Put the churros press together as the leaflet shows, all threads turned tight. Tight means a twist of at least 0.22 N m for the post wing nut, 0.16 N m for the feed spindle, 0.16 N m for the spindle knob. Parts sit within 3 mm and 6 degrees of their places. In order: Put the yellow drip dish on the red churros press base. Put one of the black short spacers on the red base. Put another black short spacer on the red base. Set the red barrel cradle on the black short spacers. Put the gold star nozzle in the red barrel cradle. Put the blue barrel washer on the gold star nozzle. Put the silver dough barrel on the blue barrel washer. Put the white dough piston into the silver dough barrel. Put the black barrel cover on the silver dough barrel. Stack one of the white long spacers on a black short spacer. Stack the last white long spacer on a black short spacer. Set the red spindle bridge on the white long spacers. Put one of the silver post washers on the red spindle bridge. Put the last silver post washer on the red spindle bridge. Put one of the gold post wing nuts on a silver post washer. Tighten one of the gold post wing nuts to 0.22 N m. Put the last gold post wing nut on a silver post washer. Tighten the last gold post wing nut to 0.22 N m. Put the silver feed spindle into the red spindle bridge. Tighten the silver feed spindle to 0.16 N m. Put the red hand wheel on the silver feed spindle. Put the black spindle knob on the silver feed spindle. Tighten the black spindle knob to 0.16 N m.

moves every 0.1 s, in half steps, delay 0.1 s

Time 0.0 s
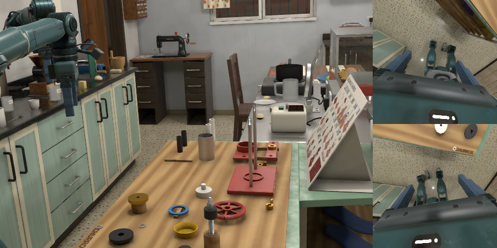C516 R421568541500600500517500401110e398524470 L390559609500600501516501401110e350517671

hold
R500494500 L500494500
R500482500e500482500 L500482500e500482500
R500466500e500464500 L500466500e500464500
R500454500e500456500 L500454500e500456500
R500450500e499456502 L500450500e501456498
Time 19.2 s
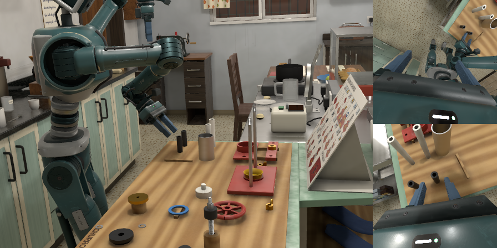C516 R481621651565571473461501408046e484543614 L461541706500600501513501401110e424498769

hold
R512512492
R524526486
R532534483497500501500
R531534485
R523526488
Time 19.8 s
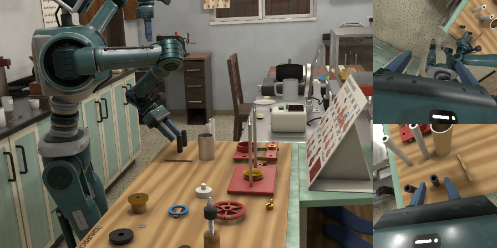C516 R486626649565571472461500408046e484545611 L461541706500600501513501401110e423498769

R517518492
R508510497
hold
hold
R500500500500500500463
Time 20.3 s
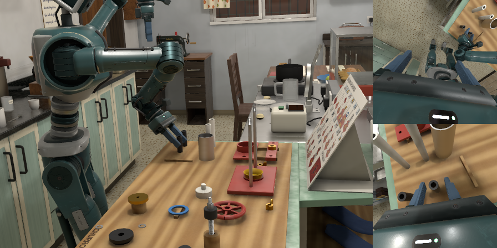C516 R489630647565571472461499408046e484546610 L461541706500600501513501401110e423498769

hold
hold
hold
hold
hold
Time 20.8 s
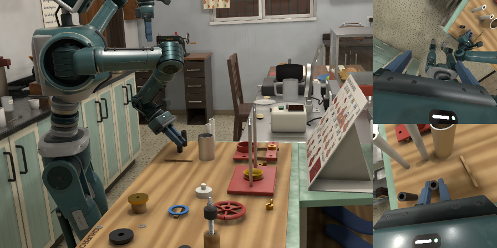C516 R489630647565571472461499408019e484546610 L461541706500600501513501401110e423498769

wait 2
R499476502
R499450502
R500436500500502500500
R502434495500506500500
R519432478500512500500
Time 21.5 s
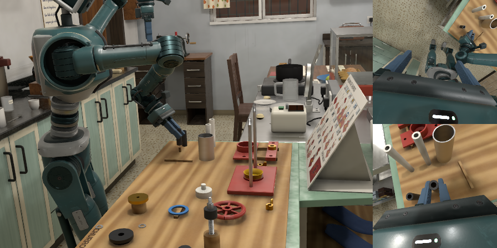C516 R489619647564571472460500408019e484538607 L461541706500600501513501401110e424498769

R536434459500518500500
R549440443500522500500
R557448436500522500500
R561452433498520499500
R561452431498520499500
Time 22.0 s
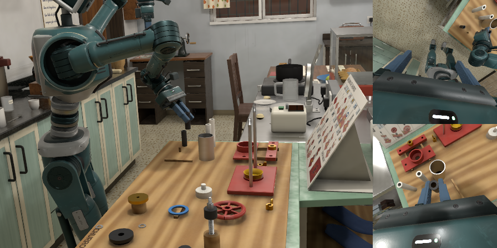C516 R501603634558571461445500417019e482526589 L461541706500600501512501401110e423498769

R560452430500522500500
R560450430500522500500
R559450432499520497500
R561452433499520497500
R561452433500520500500
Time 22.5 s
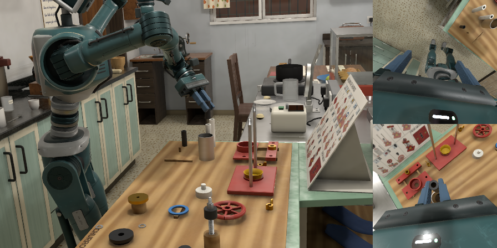C516 R518589616550571451430500429019e476520575 L461541706500600501513501401110e424498770

R561450431500522500500
R559452432498520499500
R559450432498520499500
R558452434500520500500
R558454434500520500500
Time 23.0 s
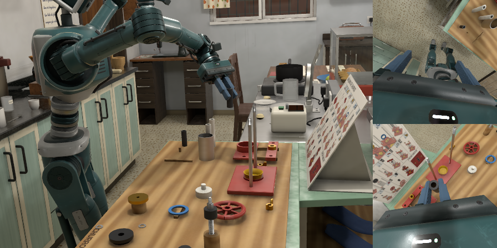C516 R535576598539571442417500444019e473518569 L461541706500600501513501401110e423498769

R559456432499522497500
R554466439499522497500
R535496461498518499500
R517522481497512501500
R506522496
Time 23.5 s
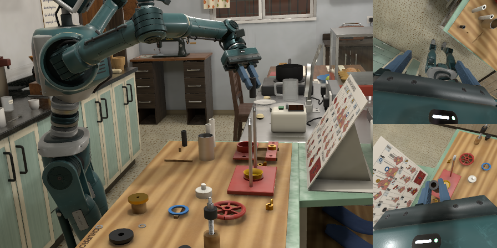C516 R547569583527571435408499461019e475520573 L461541706500600501513501401110e423498769

R500508500500502500500
hold
R500500500
hold
hold
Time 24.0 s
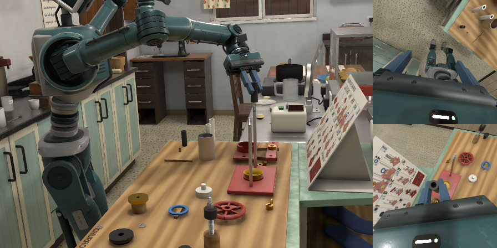C516 R548571583526571435407499462019e475520573 L461541706500600501513501401110e424498769

hold
R499510502
R498518504
R499520502
R499516502
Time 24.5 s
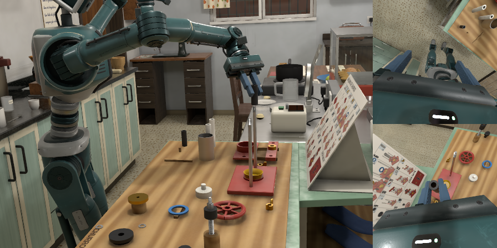C516 R548574583526571435407499462019e476521573 L461541706500600501513501401110e424498769

R500510500
R500504500
hold
hold
R500520500
R500542500
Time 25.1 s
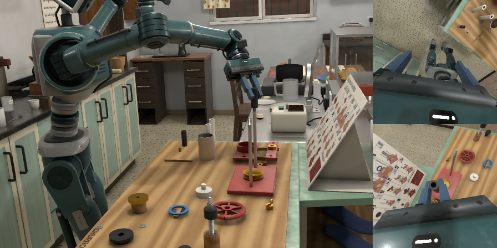C516 R548576583526571435407499462019e476523573 L461541706500600501513501401110e424498769

R500554500
R500558500
R500556500
R500556500
R500556500
